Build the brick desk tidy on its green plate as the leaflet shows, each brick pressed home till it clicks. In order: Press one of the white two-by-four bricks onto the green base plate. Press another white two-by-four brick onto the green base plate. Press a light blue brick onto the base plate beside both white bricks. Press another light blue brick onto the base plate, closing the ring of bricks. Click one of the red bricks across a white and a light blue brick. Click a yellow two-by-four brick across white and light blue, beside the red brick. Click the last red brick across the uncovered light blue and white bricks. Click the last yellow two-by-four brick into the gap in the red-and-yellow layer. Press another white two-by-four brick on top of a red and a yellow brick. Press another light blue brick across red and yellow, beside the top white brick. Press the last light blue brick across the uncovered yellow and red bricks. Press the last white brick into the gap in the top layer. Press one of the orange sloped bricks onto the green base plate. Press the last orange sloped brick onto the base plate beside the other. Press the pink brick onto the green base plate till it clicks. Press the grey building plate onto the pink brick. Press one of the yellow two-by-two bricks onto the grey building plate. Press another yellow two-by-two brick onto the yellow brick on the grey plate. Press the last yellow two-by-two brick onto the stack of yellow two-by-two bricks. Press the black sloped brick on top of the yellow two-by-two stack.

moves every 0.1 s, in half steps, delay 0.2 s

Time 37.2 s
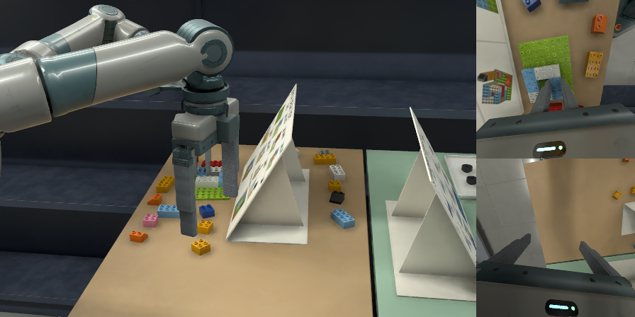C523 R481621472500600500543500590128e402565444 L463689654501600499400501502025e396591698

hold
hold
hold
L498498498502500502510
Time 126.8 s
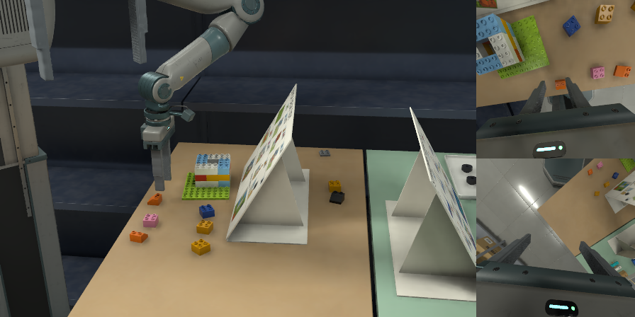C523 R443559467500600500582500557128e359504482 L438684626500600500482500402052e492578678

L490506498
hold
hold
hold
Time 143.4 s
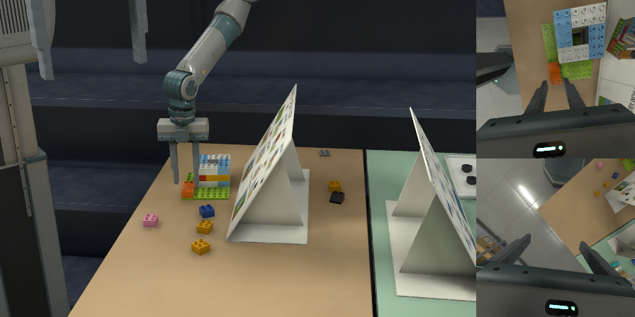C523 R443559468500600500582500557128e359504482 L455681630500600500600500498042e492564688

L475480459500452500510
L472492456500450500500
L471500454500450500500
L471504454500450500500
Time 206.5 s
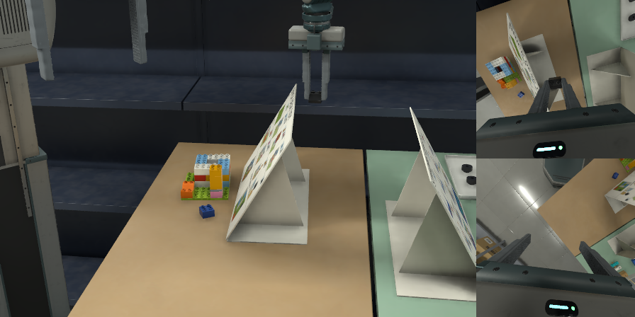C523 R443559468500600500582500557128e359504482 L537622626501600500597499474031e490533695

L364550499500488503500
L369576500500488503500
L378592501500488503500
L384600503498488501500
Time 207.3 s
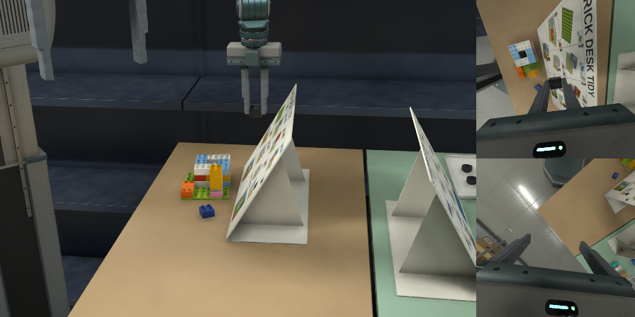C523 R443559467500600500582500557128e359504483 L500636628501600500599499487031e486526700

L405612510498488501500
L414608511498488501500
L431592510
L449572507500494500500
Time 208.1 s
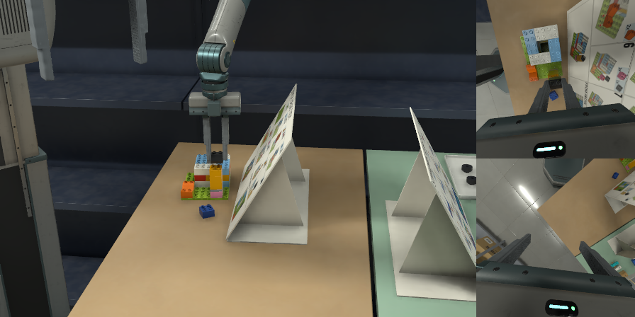C523 R443559468500600500582500557128e359504483 L476667630500600500600500497031e492544693

hold
L497502503
L495506504
L495510504
L496512501
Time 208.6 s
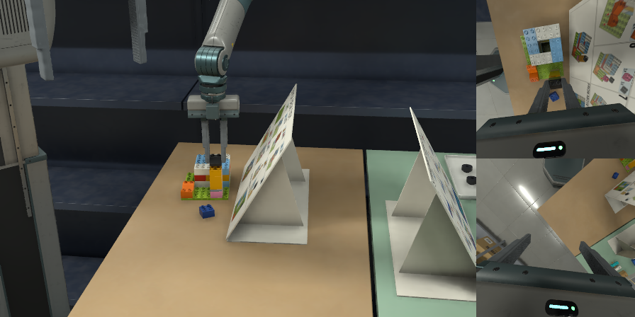C523 R443559467500600500582500557128e359504482 L475668630500600500600500497031e492545692

L496518501
L494524499
L496520501
hold
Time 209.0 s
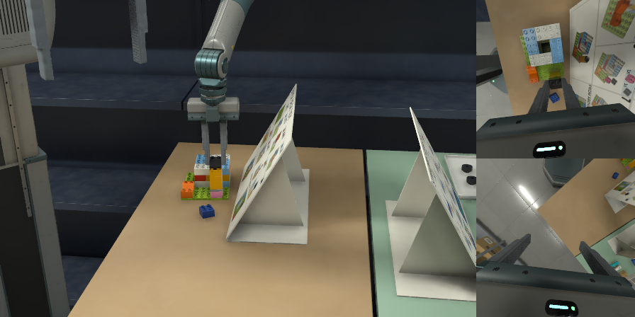C523 R443559468500600500582500557128e359504482 L475670631500600500600500497031e492546692

L496506501
L497500503
L497498503
hold
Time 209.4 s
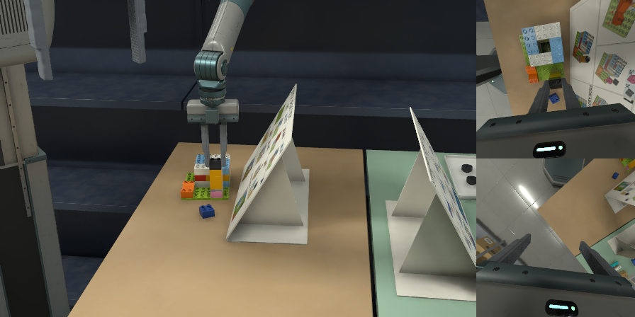C523 R442559468500600500582500557128e359504483 L475671631500600500600500497031e492547692

hold
hold
L496498501500498500511
hold
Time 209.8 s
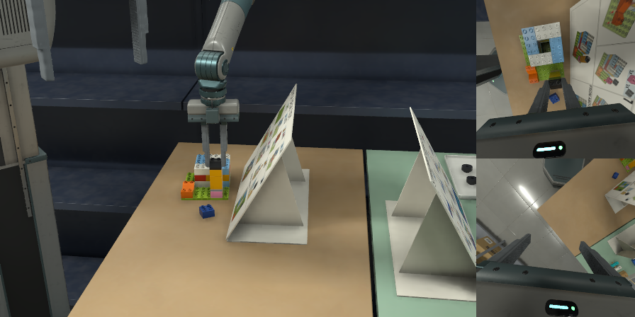C523 R443559467500600500582500557128e359504483 L475671631500600499600500497031e492547692

hold
hold
L497484500
L497462500
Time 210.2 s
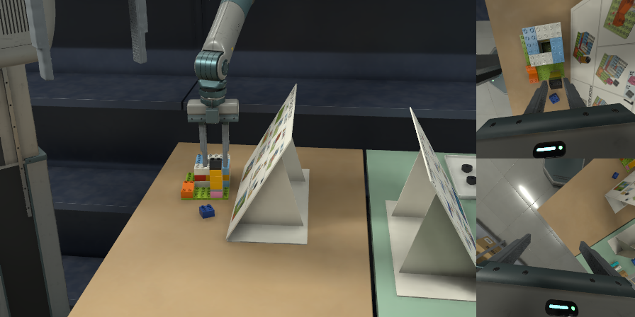C523 R443559468500600500582500557128e359504483 L475671631500600499600500498042e492547692

L497430493502500499540
L492402478500500500540
L487394449500500500531
L481404415
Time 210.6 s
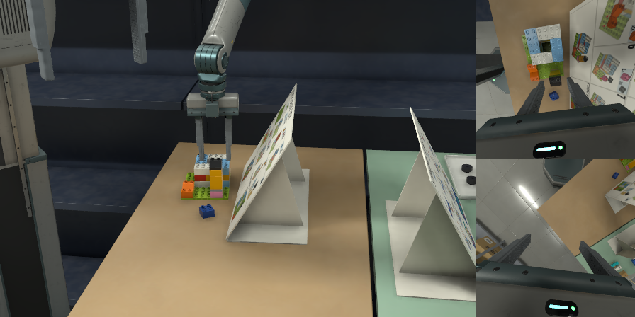C523 R443559468500600500582500557128e359504483 L475665630500600500600500498074e492544693

L473426386
L469446366
L469462356e544624395
L469468356
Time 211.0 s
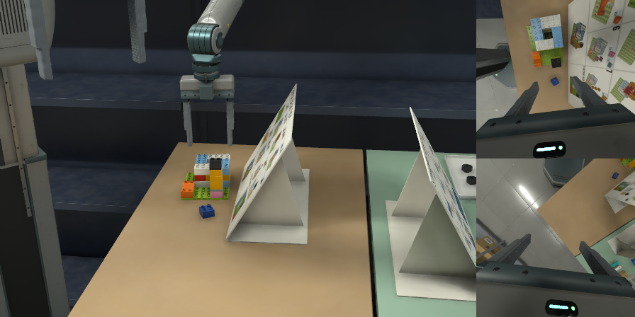C523 R442559468500600500582500557128e359504483 L472651618500600499600500498090e493543692

L471474372
L474478398
L481484428
hold
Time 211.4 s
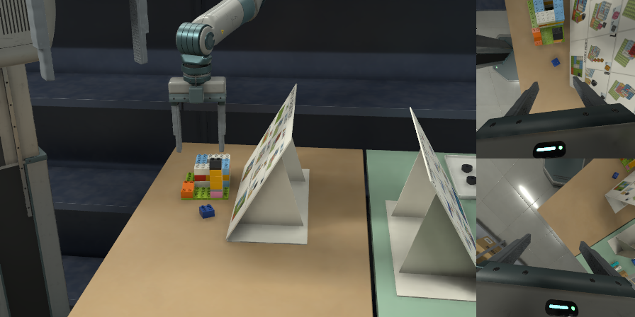C523 R443559467500600500582500557128e359504482 L467646596500600500600500498090e499561676

hold
hold
hold
hold
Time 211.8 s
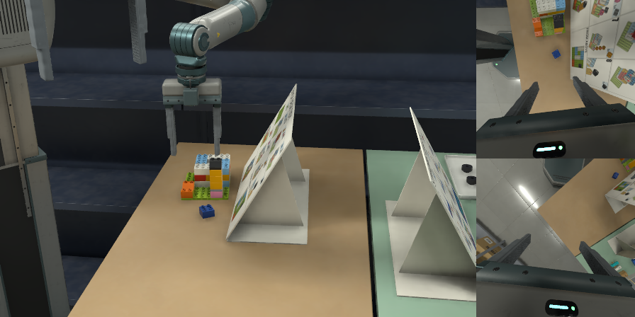C523 R443559467500600500582500557128e359504482 L466645589500600500600500498090e500568667

hold
hold
hold
hold
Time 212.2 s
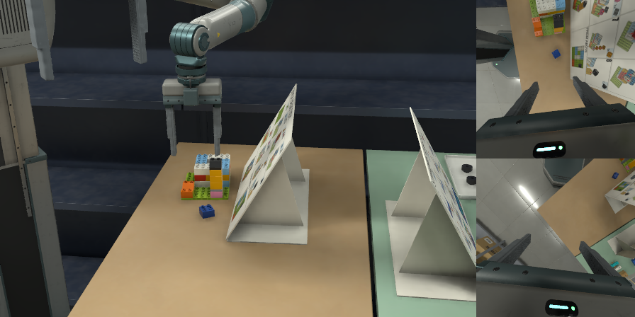C523 R443559467500600500582500557128e359504482 L466645589500600500600500498090e500568666

hold
hold
hold
hold
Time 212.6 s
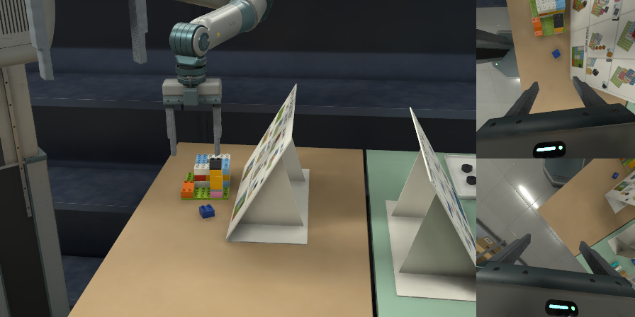C523 R443559468500600500582500557128e359504482 L466645589500600500600500498090e500568666

hold
hold
hold
hold
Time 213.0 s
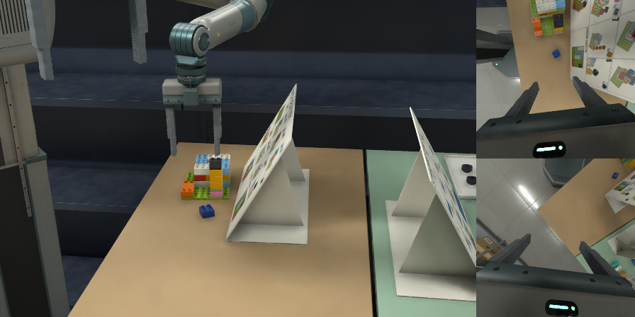C523 R443559467500600500582500557128e359504482 L466645589500600500600500498090e500568666

done
